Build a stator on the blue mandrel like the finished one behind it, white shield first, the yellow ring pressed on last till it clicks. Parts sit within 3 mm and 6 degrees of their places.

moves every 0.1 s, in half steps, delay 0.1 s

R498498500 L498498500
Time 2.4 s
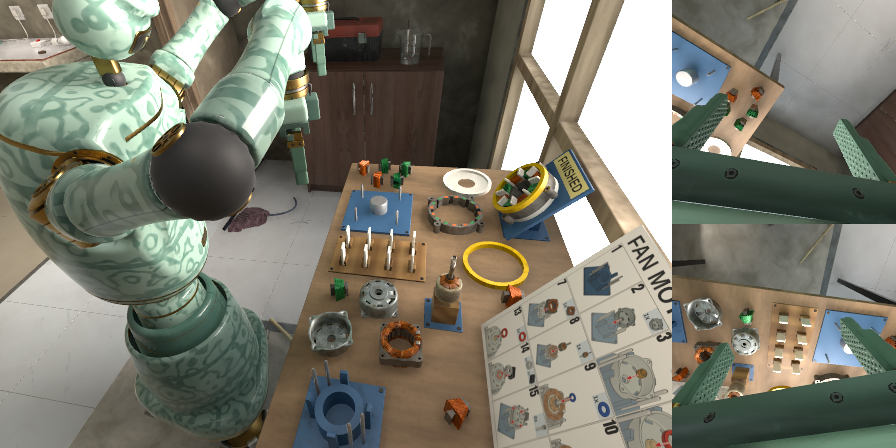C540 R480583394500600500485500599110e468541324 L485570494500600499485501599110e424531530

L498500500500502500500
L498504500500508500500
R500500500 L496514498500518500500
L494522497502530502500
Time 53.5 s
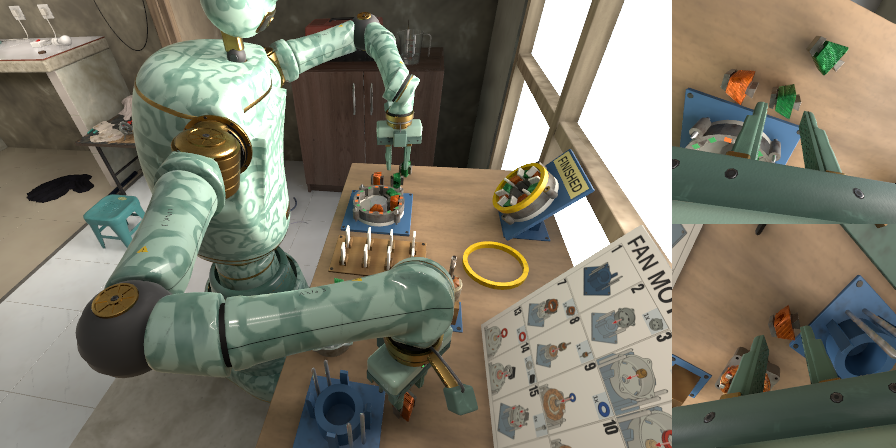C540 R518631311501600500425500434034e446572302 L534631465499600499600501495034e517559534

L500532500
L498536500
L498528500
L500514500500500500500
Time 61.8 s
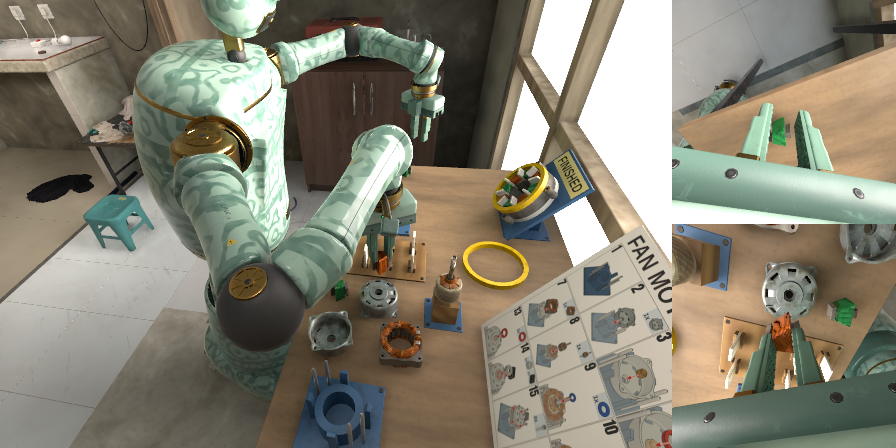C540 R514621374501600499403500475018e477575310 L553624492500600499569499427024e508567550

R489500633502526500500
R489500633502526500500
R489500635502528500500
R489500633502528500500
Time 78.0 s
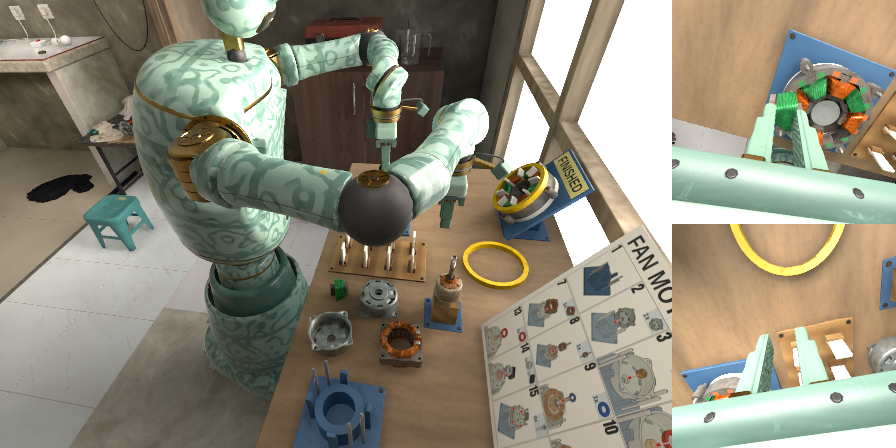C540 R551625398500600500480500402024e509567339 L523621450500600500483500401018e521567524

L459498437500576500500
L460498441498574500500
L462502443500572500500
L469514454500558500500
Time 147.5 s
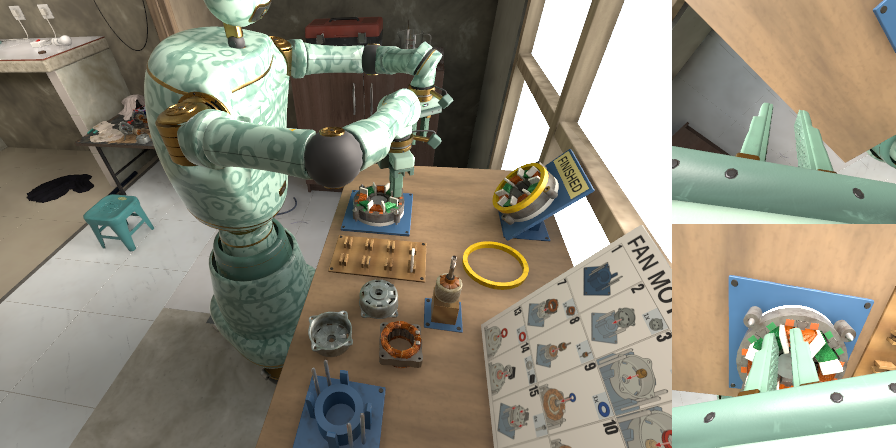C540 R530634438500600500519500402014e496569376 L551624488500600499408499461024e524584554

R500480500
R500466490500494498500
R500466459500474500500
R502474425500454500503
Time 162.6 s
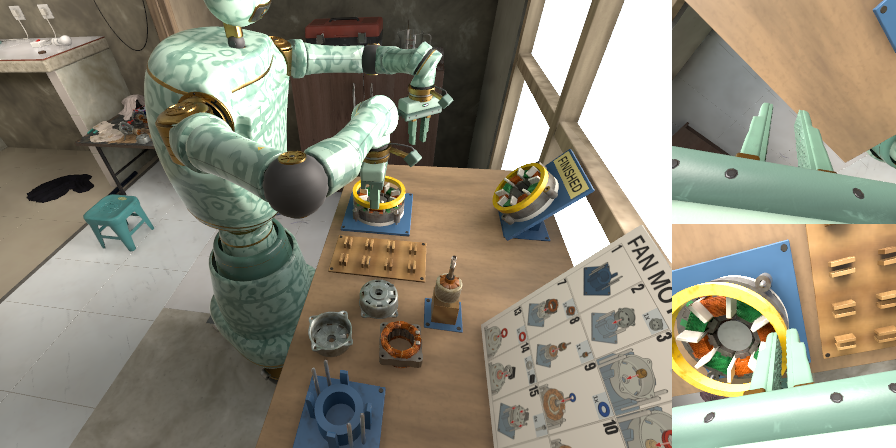C540 R516630422501600501480501402007e482569358 L551624488500600499408499461024e524584554

R498510500
R500510500
R500510500
R498510500
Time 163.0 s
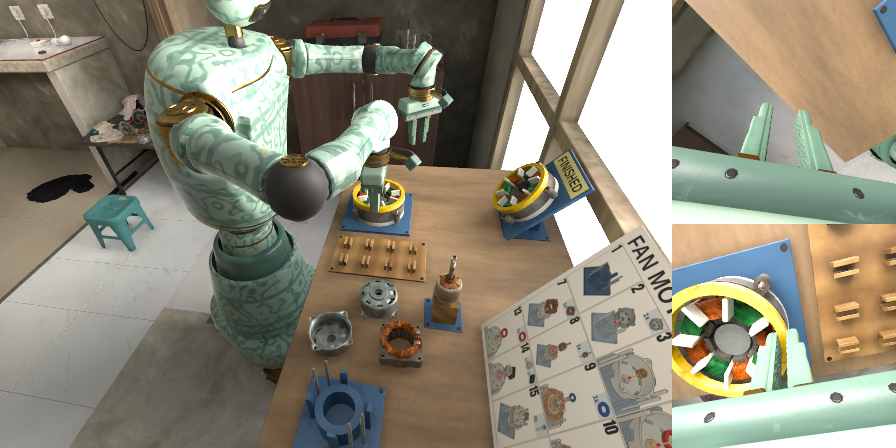C540 R516632422501600501480501402007e483570358 L551624488500600499408499461024e524584554

R498510500
hold
hold
R500498500
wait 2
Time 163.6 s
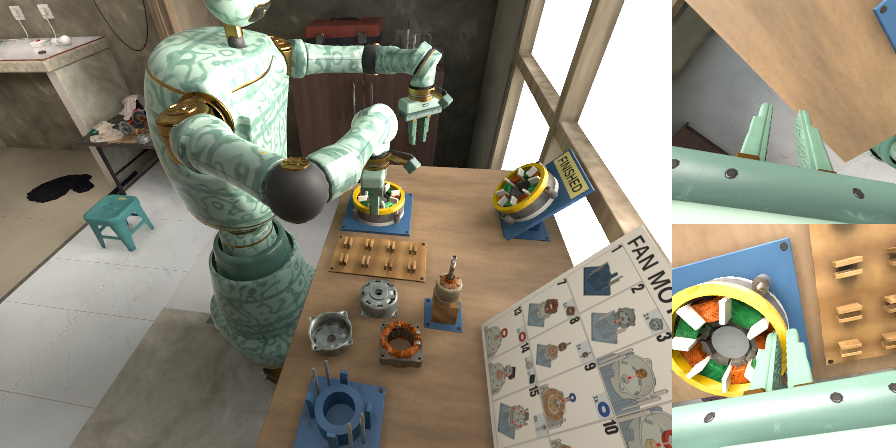C540 R516634422501600501480501402007e483571358 L551624488500600499408499461024e524584554

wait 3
R498500500500500500510
R498500500500500500509
hold
hold
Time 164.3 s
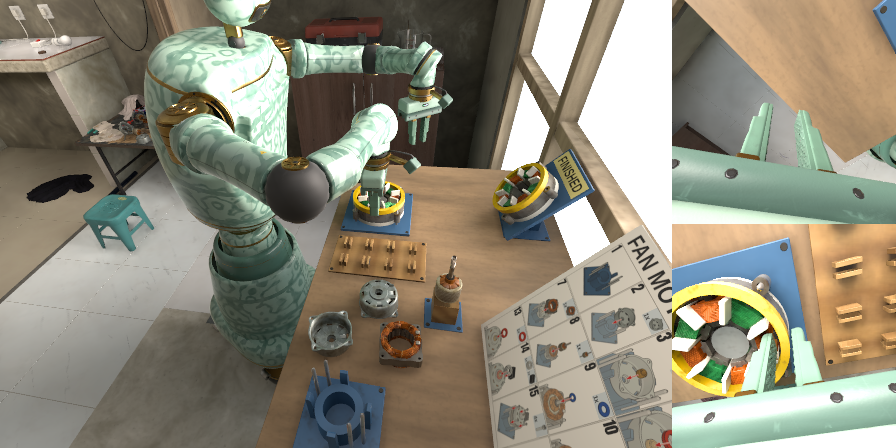C540 R516634422501600501480501402016e483571358 L551624488500600499408499461024e524584554

R500490500
R500474500
R501466512500500500540
R504474532500500500540
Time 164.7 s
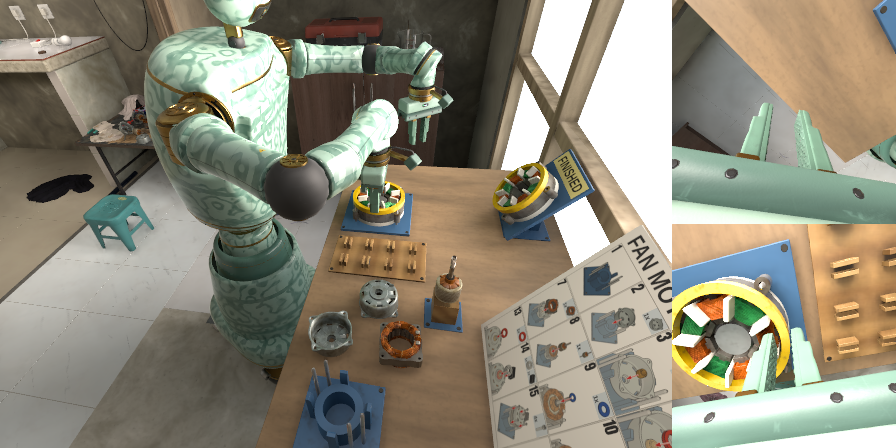C540 R516631422501600501480501402016e483570358 L551624488500600499408499461024e524584554

R510486549498500500540
R512494555498500500540
R511500551500500500540
R508508541500500500540
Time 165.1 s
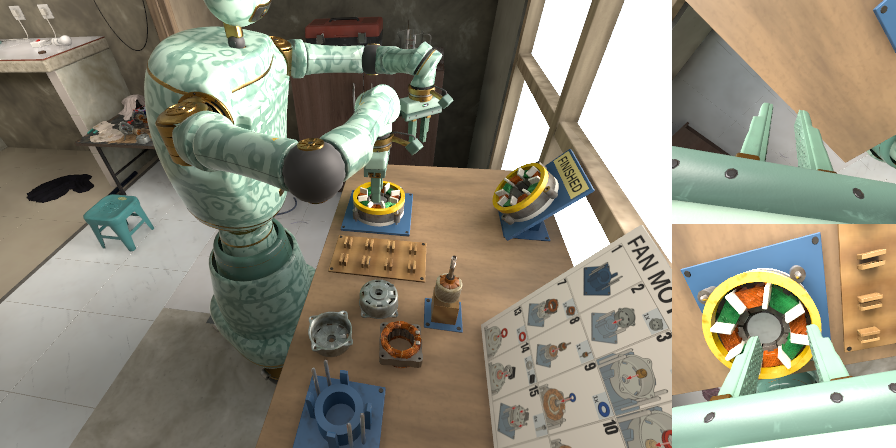C540 R518628432500600500480500402056e489568365 L551624488500600499408499461024e524584554

R505514528500500498540
R501520512500500498525
R499516502
hold
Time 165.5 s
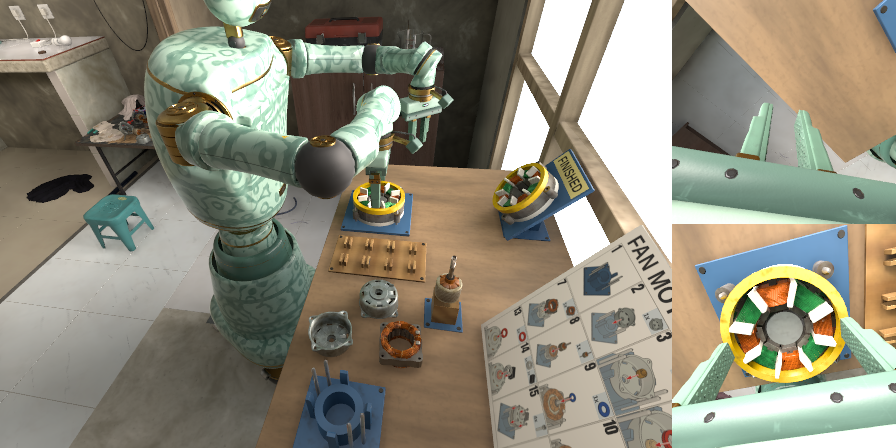C540 R519632437501600500480500402110e492570370 L551624488500600499408499461024e524584554

hold
hold
R500502500
R500508498
R498512500
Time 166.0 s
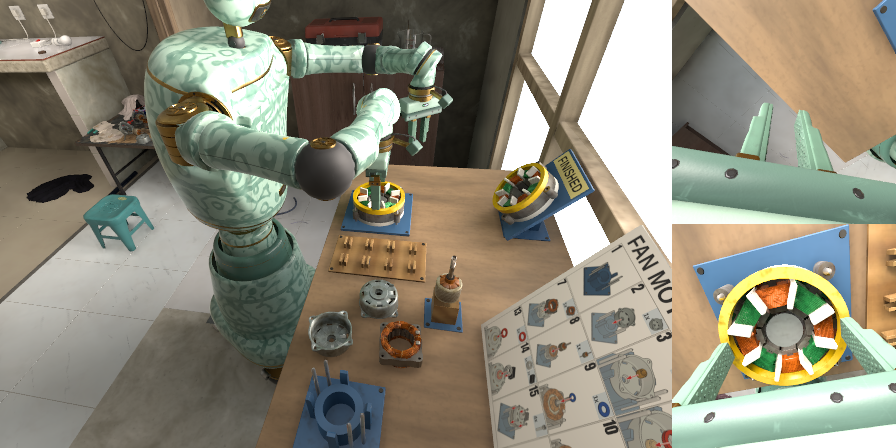C540 R519632437501600500480500402110e492571370 L551624488500600499408499461024e524584554

R498514500
R498520500
R498524499
R498524499
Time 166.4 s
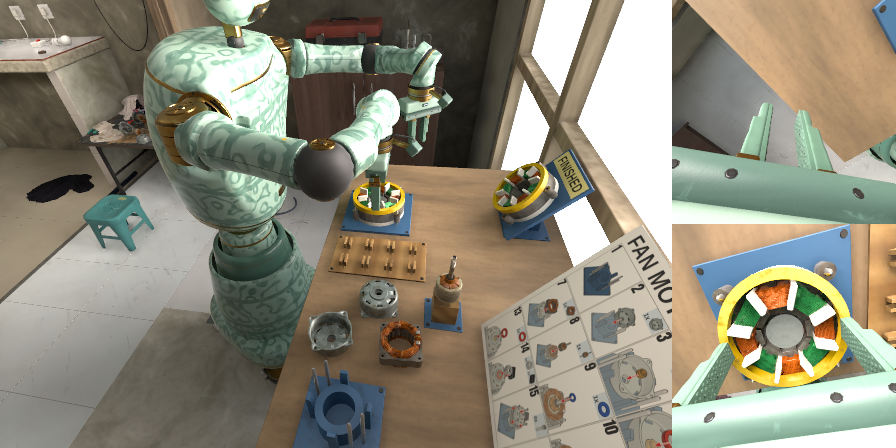C540 R519633437501600500480500402110e492571370 L550624488500600499408499461024e524584554

R498526499
hold
hold
R500528500
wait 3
R500492500
R500480500
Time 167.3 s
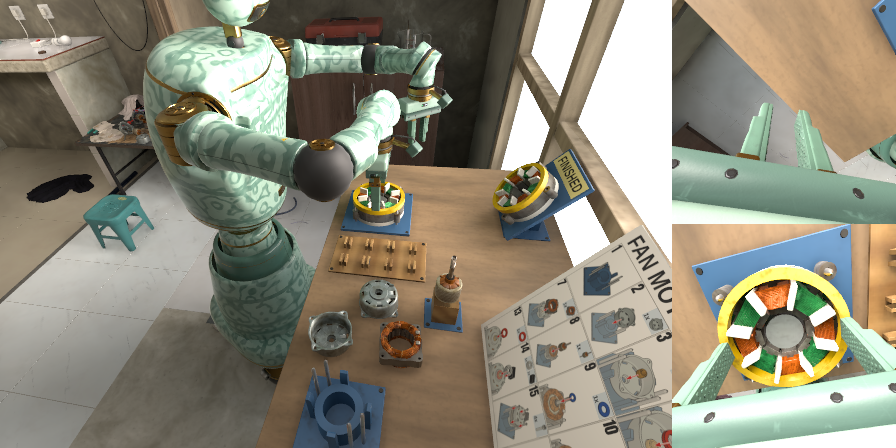C540 R519633437501600500480500402110e492571370 L550624488500600499408499461024e524584554

R498456500
R493436498
R488424486500500500500
R480426470
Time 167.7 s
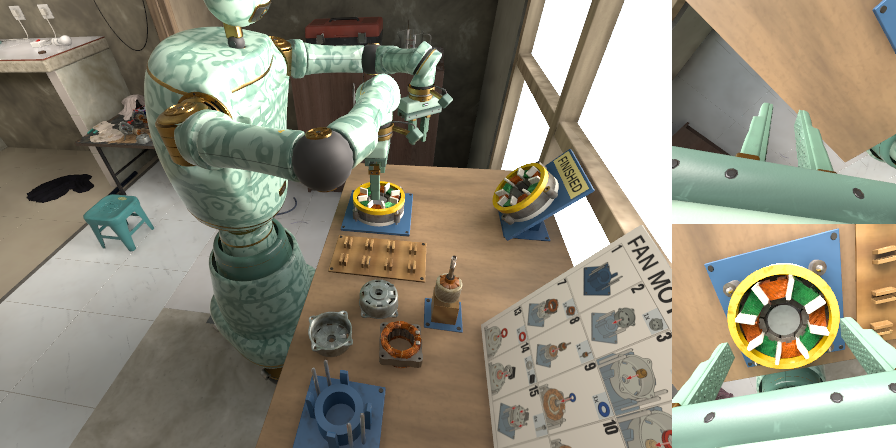C540 R519623436501600500480500402110e492566370 L551624488500600499408499461024e524584554

R462438448
R447452429
R442466424500500502500
R448476431
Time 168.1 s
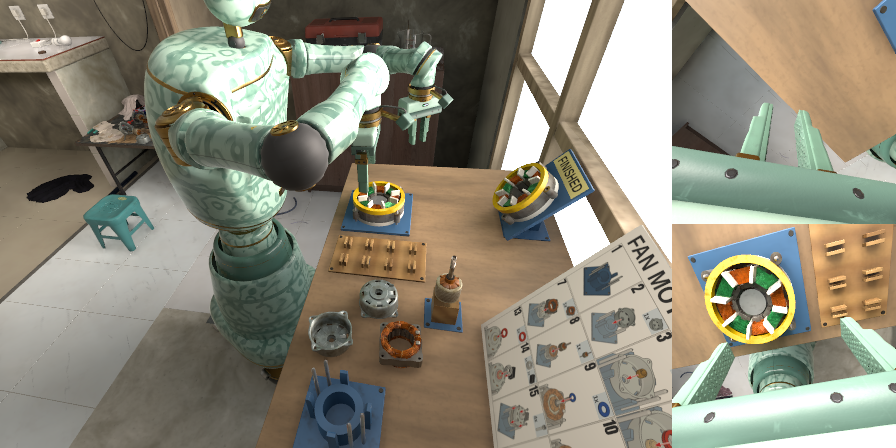C540 R510611424501600500480501402110e483559360 L551624488500600499408499461024e524584554

R460484448
R475488467499500502500
R488494484
hold
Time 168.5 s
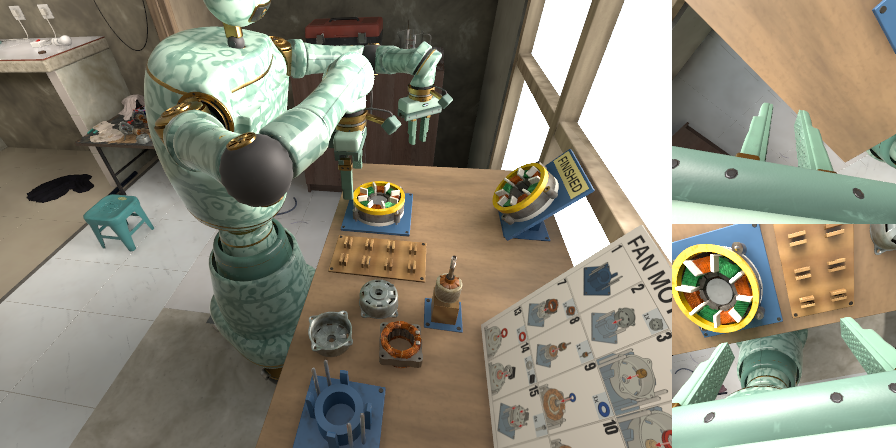C540 R503607415500600500480500402110e472557350 L551624488500600499408499461024e524584554

R498500499
hold
hold
R500500500
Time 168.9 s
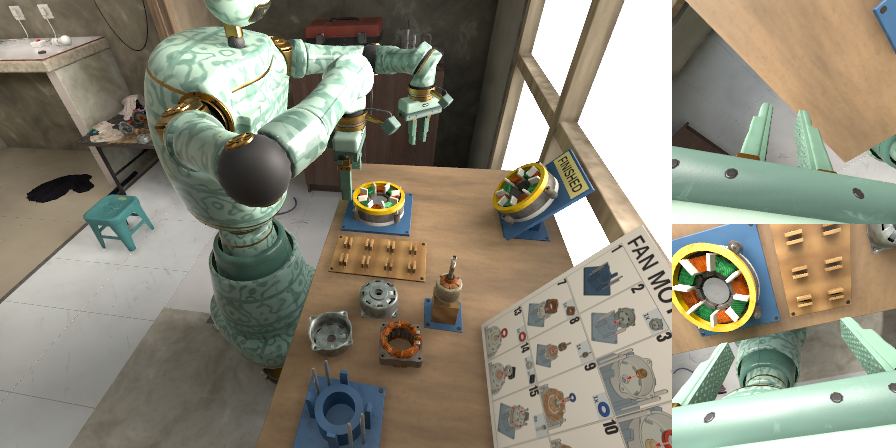C540 R503607414500600500480500402110e472557350 L551624488500600499408499461024e524584554

hold
hold
hold
hold
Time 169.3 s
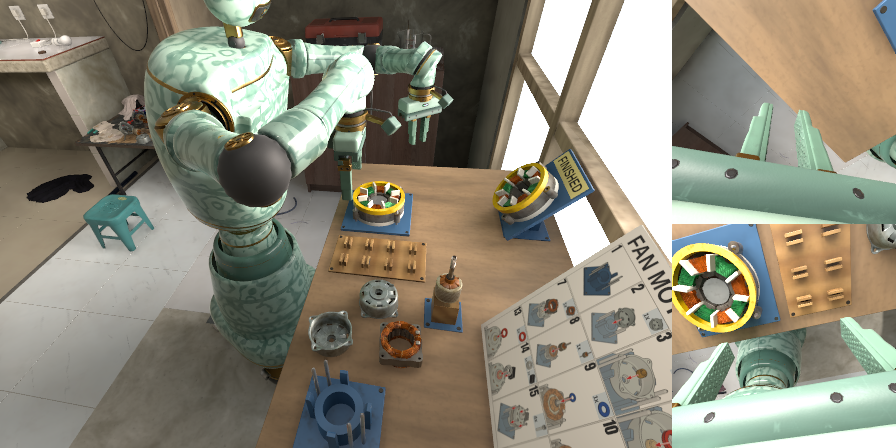C540 R503608414500600500480500402110e472557350 L551624488500600499408499461024e524584554

done
